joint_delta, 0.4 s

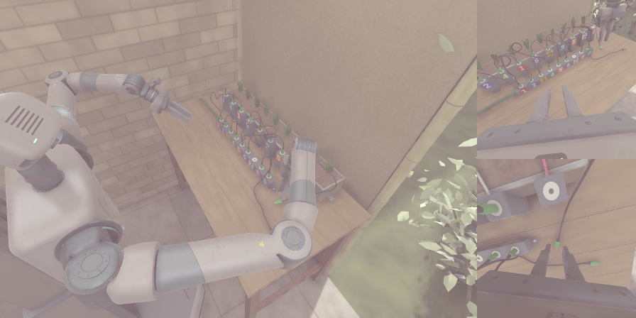R joints 83 29 -79 73 -89 97 -107, 694 -190 68, -14 8 -99, -49 -87 0, 30. L joints 107 84 -100 133 -99 47 20, 553 321 215, 61 -42 -67, -57 -82 0, 30. Torso joints 631. Base. Camera 219 -554 885, 40 56 -73, 81 -59 -1

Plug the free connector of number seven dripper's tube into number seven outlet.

R487494503473514499497500 L500500500499500500500500 B500500500
